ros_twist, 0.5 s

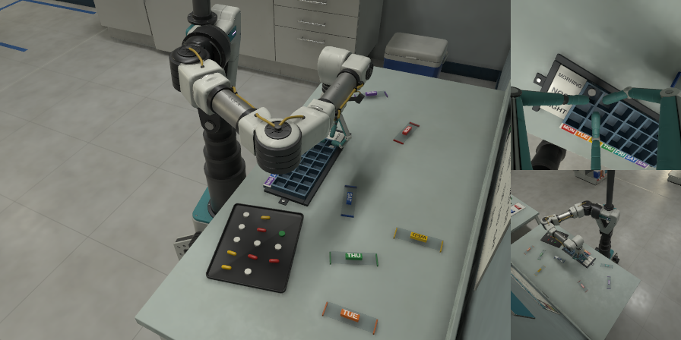R 418 -77 871, 0 0 -100, -15 -99 0, 26, tips 0 -20 167, 17 10 167, -17 10 167. Base. Camera 588 -1121 1744, -28 68 -68, 95 32 -7

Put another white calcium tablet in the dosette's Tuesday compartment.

twist: {linear: {x: -0.098, y: -0.199, z: 0.012}, angular: {x: -0.01, y: 0.00, z: 0.29}}
gripper: {position: 0.027}
thumb: {thumb_x: 0.000, thumb_y: 0.000, thumb_z: 0.000}
index: {index_x: 0.000, index_y: 0.000, index_z: 0.000}
middle: {middle_x: 0.000, middle_y: 0.000, middle_z: 0.000}
cmd_vel: {linear: {x: 0.000, y: 0.000}, angular: {z: 0.000}}
